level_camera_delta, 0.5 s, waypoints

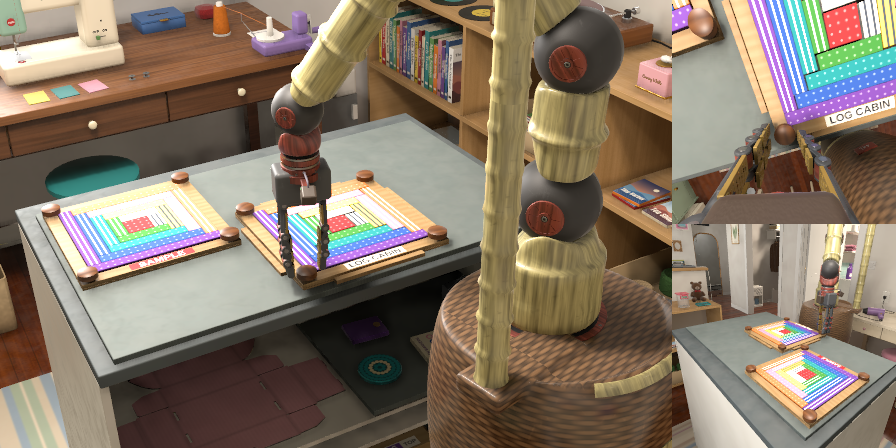R -79 857 1374, 0 100 0, 97 0 23, 43. Base. Camera 920, -2 50 87, 100 3 0

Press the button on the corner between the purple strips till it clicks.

R500495500500500500460 B500500500
